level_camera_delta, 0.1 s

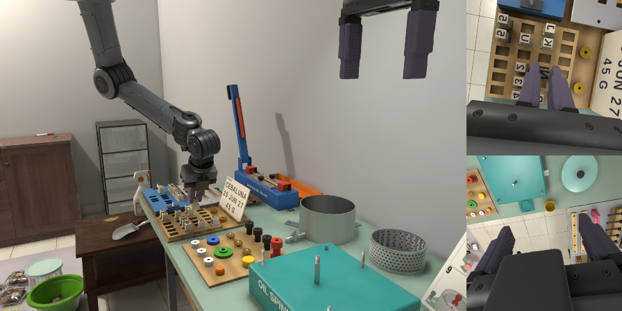R 191 -5 452, 0 100 0, 43 0 -90, 94. L -124 354 960, -21 87 45, 91 0 42, 16. Base. Camera 455, 0 23 97, 100 2 0

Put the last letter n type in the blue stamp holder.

R500500500 L473497541500500500494 B500500500
